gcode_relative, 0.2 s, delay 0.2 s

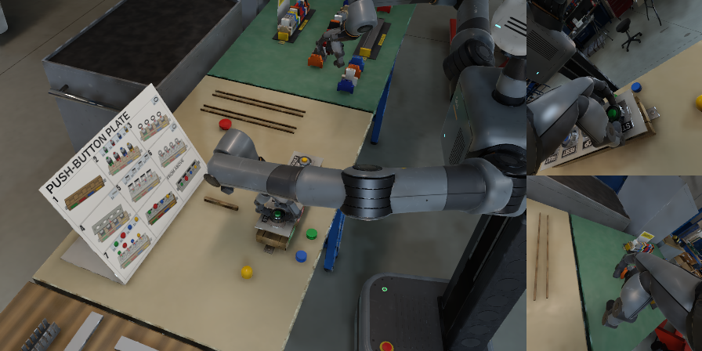R 441 -431 153, 1 -1 -100, 57 -82 1, 29, tips 17 15 108, 27 77 109, 6 44 75, -13 40 66. L 534 166 66, -2 -1 -100, 100 -8 -1, 19, tips 17 -21 108, 26 -70 109, 6 -44 65, -13 -41 57. Base. Camera 455 949 991, 10 -70 -71, -99 -14 0

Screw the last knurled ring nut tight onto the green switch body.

T1 G91 G1 X0.0 Y0.0 Z0.0 A0.0 B0.0 C0.0 S28.3
T2 G91 G1 X-1.1 Y1.9 Z-0.1 A-0.2 B0.4 C-23.8 S4.8
T2 M100 (ring) -0.1 -1.1 -1.1
M100 (base) 0.1 0.0 0.0
